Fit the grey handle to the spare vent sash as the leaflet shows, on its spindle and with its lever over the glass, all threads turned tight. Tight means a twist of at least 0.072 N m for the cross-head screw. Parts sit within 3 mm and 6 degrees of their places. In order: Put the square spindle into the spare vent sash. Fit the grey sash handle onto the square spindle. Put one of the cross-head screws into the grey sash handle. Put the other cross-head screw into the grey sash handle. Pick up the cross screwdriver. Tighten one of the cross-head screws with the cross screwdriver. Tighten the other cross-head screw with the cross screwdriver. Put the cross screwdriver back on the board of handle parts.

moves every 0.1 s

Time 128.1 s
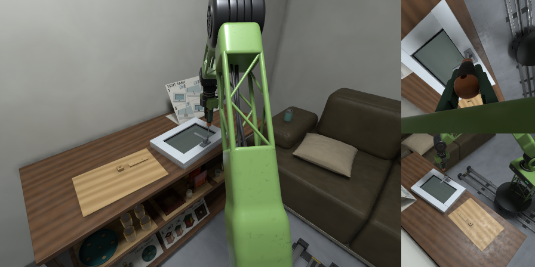C534 R512637483500600500542500409032e521509388

R500502500500541500500
R500502500500541500500
R500502500500540500500
R500502500500540500500
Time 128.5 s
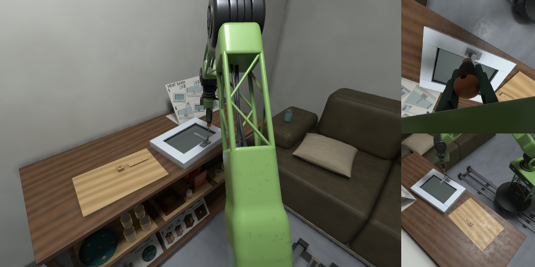C534 R512637483500600500482500402031e521509388

R500502500500541500500
R500502500500541500500
R500502500500540500500
R500502500500540500500
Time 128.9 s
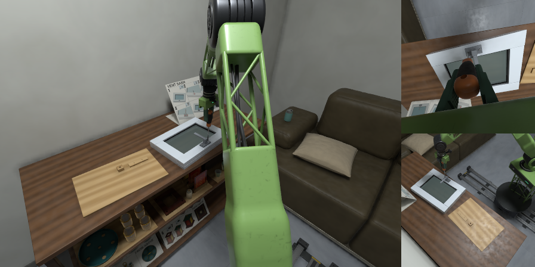C534 R512637483500600500428500430031e521509388

R500502500500541500500
R500502500500530500500
R500502500500513500500
hold
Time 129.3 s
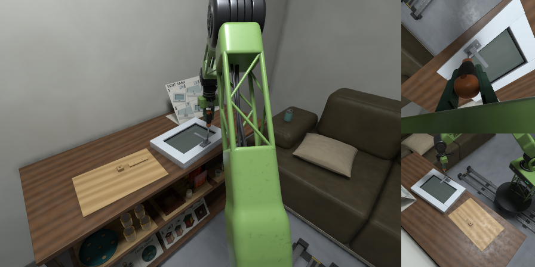C534 R512637483500600500406500465032e522509388

hold
R500499500500499500500
R500496500500494500500
R500496500500481500500
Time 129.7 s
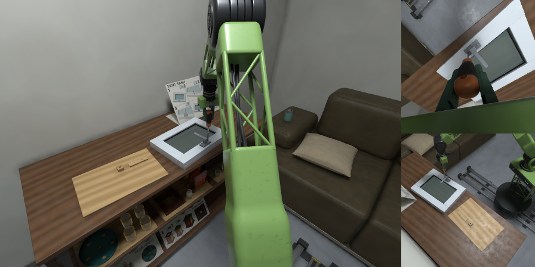C534 R512636483500600500408500462032e522509387

R500498500500467500500
R500500501500461500500
R500500500500461500500
R500500500500461500500
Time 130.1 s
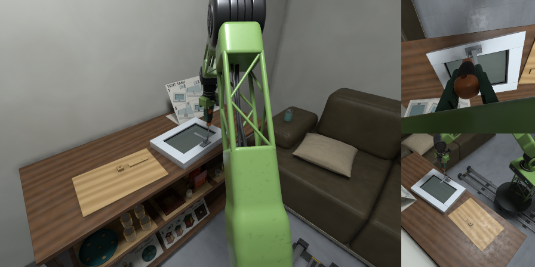C534 R512636483500600500442500419032e522509387

R500500500500461500500
R500500500500461500500
R500500500500461500500
R500499500500461500500
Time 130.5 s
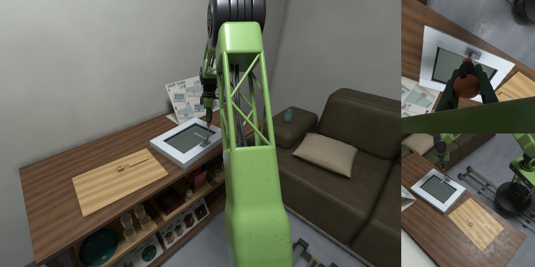C534 R512636483500600500498500400032e521509387

R500499500500461500500
R500500500500460500500
R500500500500460500500
R500500500500461500500
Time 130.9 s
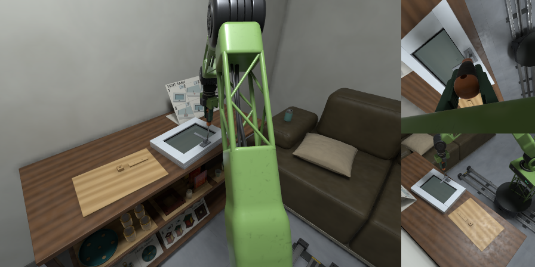C534 R512636483500600500556500417032e521509387

R501500500500461500500
R500500501500461500500
R500500501500461500500
R500500500500461500500
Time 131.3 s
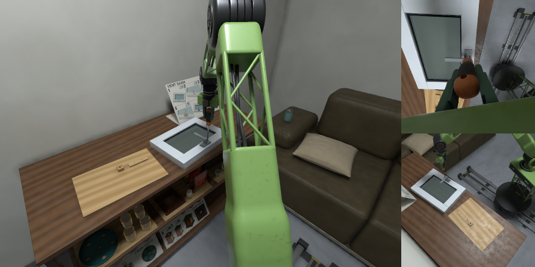C534 R512636483500600500593500464032e522509387

R500500500500461500500
R500499500500460500500
R500499500500460500500
R500500500500461500500
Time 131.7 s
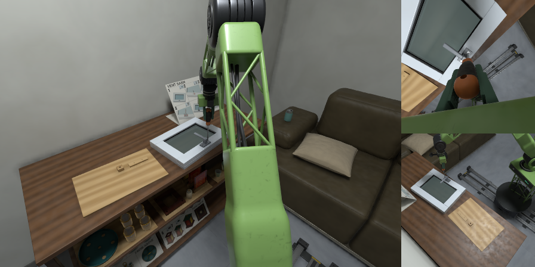C534 R512636483500600500597500525032e521509387

R500500500500461500500
R500500500500461500500
R500500500500461500500
R499500500500461500500
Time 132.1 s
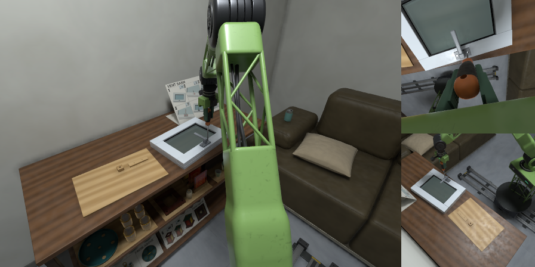C534 R512636483500600500566500576032e521509387

R499500500500461500500
R500499500500460500500
R500500500500460500500
R500500499500461500500
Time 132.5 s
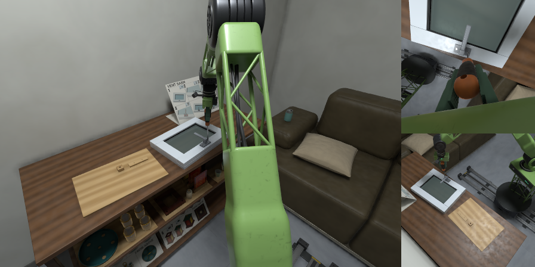C534 R511636483500600500510500600032e521509387

R500500499500461500500
R500500500500462500500
R500502500500474500500
R500505500500491500500
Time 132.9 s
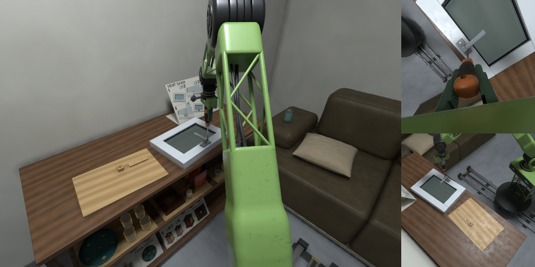C534 R511637483500600500459500591032e521509388

R500504500500512500500
R500503500500531500500
R500502500500539500500
R500502500500540500500
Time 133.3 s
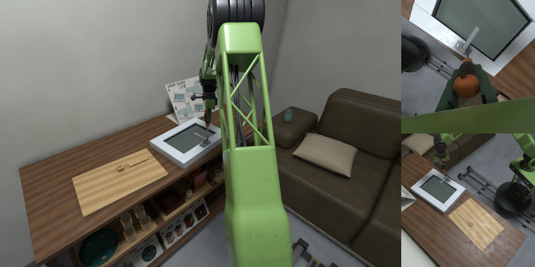C534 R511637483500600500494500600032e521509388

R500502500500540500500
R500502500500540500500
R500502500500541501500
R500502500500541501500
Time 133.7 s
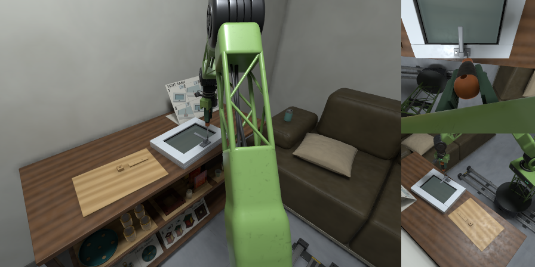C534 R511637483500600500553500585032e521509388

R500502500500540500500
R500502501500540500500
R500502500500541501500
R501502500500541501500
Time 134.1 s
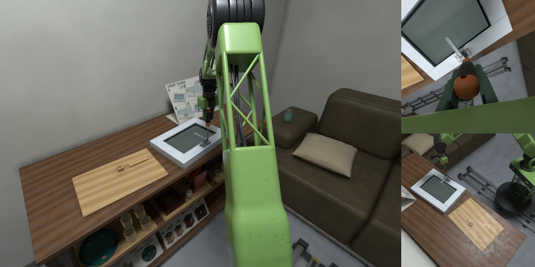C534 R512637483500600500592500539032e521509388

R500502500500541500500
R500502500500540500500
R500502500500540500500
R500502500500541501500
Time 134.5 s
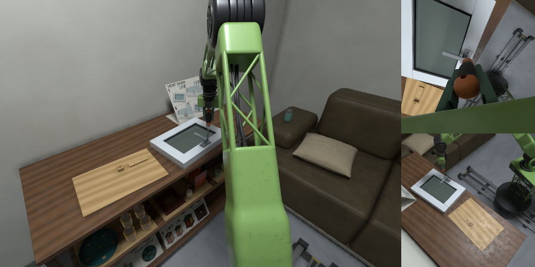C534 R512637483500600500598500479031e521509388

R500502500500541500500
R500502500500540500500
R500502500500540500500
R500502500500541501500
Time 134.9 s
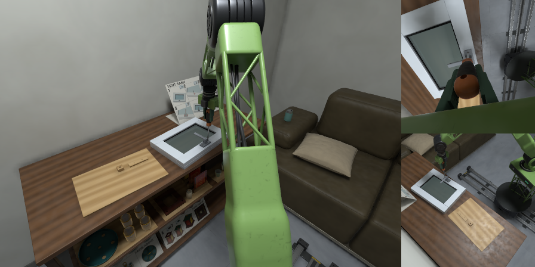C534 R512637483500600500568500426031e521509388

R500502500500541500500
R500502500500541500500
R500502500500540500500
R500502500500540500500
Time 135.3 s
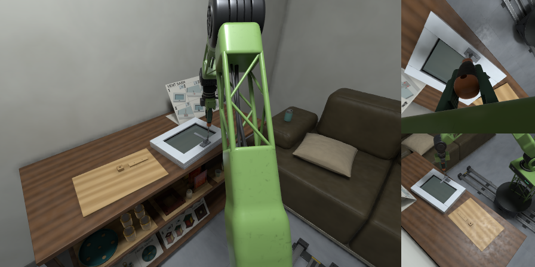C534 R512637483500600500513500401031e521509388

R500502500500541500500
R500502500500541500500
R500502500500541500500
R500502500500540500500
